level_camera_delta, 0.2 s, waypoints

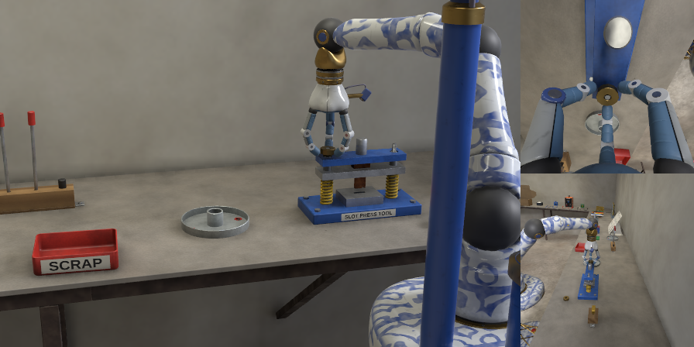R 151 500 1681, 0 100 0, -16 0 -99, 38, tips 0 -27 146, 23 13 146, -23 14 146. Base. Camera 657, 0 32 95, 100 0 0

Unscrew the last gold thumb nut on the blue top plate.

R500500500501602500507t500496500i503502500m497502500 B500500501
